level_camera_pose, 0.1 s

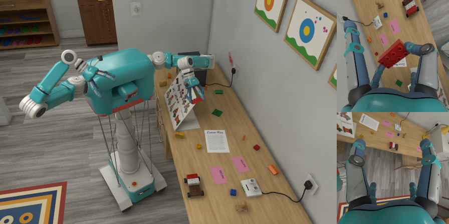R -295 803 1091, 74 66 -13, -31 16 -94, 126, tips 0 -73 123, 72 0 123, 0 72 123, -72 0 123. L 169 991 1226, 32 82 -48, -88 6 -47, 56, tips 0 38 123, 85 0 117, 0 -32 123, -79 0 121. Base. Camera 1412, 1 67 75, 100 -1 0
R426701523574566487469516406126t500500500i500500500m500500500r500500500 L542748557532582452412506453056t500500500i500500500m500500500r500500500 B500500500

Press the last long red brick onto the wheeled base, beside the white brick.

R426701522573567487469516406126 L542748556532582452412506453041t500464482i501500500m500548467 B557501439
